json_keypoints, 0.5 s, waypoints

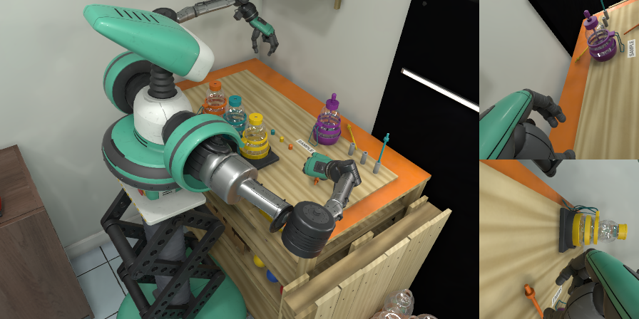R 454 -217 932, 61 38 -70, -53 85 0, 21, tips 15 21 125, 15 72 125, 6 43 74, -10 41 66, -21 39 59. L 630 327 1095, 0 0 -100, -64 77 0, 40, tips 15 -19 124, 23 -74 125, 6 -74 125, -10 -40 66, -21 -39 59. Base. Camera -330 -858 1848, 44 61 -66, 82 -57 2
{"right": {"points": [381.0, -262.5, 1015.6, 464.8, -234.7, 931.7, 442.9, -199.5, 931.8], "thumb": [15.2, 21.2, 124.8], "index": [15.4, 72.2, 125.4], "middle": [6.3, 43.2, 74.4], "ring": [-9.5, 40.6, 66.0], "little": [-21.0, 38.9, 59.3]}, "left": {"points": [629.7, 327.7, 1215.4, 610.6, 350.3, 1095.3, 649.0, 304.4, 1095.5], "thumb": [15.3, -19.3, 124.3], "index": [23.4, -74.0, 125.3], "middle": [6.3, -74.4, 125.0], "ring": [-9.8, -39.9, 66.4], "little": [-21.0, -38.9, 59.5]}, "base": [0.0, 0.0, 0.000]}

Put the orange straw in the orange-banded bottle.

{"right": {"points": [391.2, -257.1, 970.1, 474.0, -229.1, 885.4, 452.4, -194.4, 885.5], "thumb": [15.3, 21.5, 125.0], "index": [15.4, 72.4, 125.4], "middle": [6.2, 43.7, 74.3], "ring": [-9.7, 40.3, 65.6], "little": [-20.8, 39.0, 59.3]}, "left": {"points": [629.9, 327.7, 1215.2, 610.7, 350.4, 1095.2, 649.2, 304.4, 1095.3], "thumb": [15.3, -19.5, 124.3], "index": [23.4, -74.8, 125.3], "middle": [6.3, -74.3, 125.0], "ring": [-10.7, -40.0, 66.0], "little": [-21.4, -39.6, 59.8]}, "base": [0.1, 0.0, 0.000]}
